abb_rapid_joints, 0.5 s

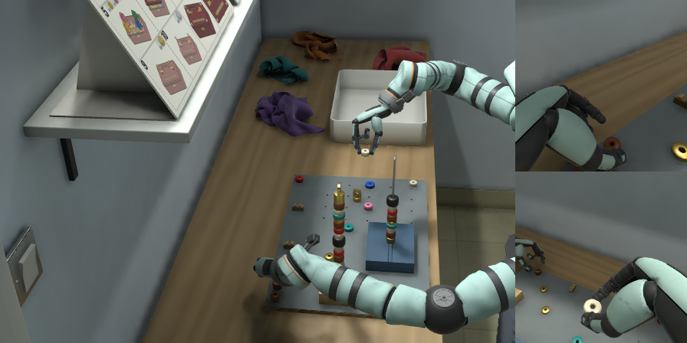R joints 91 70 -40 117 100 -84 107, 572 -104 230, 2 56 -83, 100 -3 0, 8, tips 13 23 104, 13 50 105, 5 37 53. L joints 84 48 -47 56 115 -61 29, 751 162 55, -12 -57 -81, -98 21 0, 25, tips 13 -13 104, 13 -65 106, 5 -36 62. Torso joints 99. Base. Camera 516 1463 1176, 17 -83 -54, -98 -16 -5
T_ROB_R: MoveAbsJ [90.6,70.3,-39.6,116.9,99.9,-83.9,107.0], vmax, fine, tool0;
T_ROB_R: g_MoveTo 7.8;
T_ROB_R: Set_thumb [12.7,23.4,104.2];
T_ROB_R: Set_index [13.3,50.3,105.3];
T_ROB_R: Set_middle [5.5,37.1,53.3];
T_ROB_L: MoveAbsJ [84.0,48.5,-47.0,55.9,115.0,-60.9,29.2], vmax, fine, tool0;
T_ROB_L: g_MoveTo 25.0;
T_ROB_L: Set_thumb [13.0,-13.1,104.4];
T_ROB_L: Set_index [13.1,-65.1,105.6];
T_ROB_L: Set_middle [5.2,-36.4,62.1];
Set_torso [98.7];
Set_base [0.0,0.0,0.0];

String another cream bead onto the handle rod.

T_ROB_R: MoveAbsJ [105.6,61.4,-41.4,113.8,112.3,-89.2,107.1], vmax, fine, tool0;
T_ROB_R: g_MoveTo 0.0;
T_ROB_R: Set_thumb [13.8,34.7,101.3];
T_ROB_R: Set_index [15.0,39.6,101.5];
T_ROB_R: Set_middle [5.4,37.1,53.1];
T_ROB_L: MoveAbsJ [84.2,48.3,-47.3,56.1,113.9,-60.2,29.5], vmax, fine, tool0;
T_ROB_L: g_MoveTo 25.1;
T_ROB_L: Set_thumb [13.1,-13.0,104.4];
T_ROB_L: Set_index [13.1,-65.3,105.6];
T_ROB_L: Set_middle [5.2,-36.4,62.2];
